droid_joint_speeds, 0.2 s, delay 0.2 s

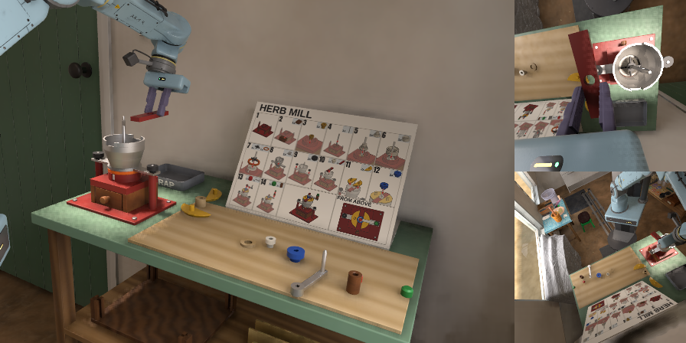R joints -49 47 -7 64 -38 116 -47, 459 391 252, -26 -33 -91, -78 62 0, 23. Torso joints 480. Base. Camera 410 -625 429, 29 91 -30, 96 -28 7

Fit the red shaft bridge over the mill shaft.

[-0.02, -0.01, -0.01, 0.00, 0.00, 0.01, 0.00, 1.00, -0.001, 0.000, 0.000, 0.00]
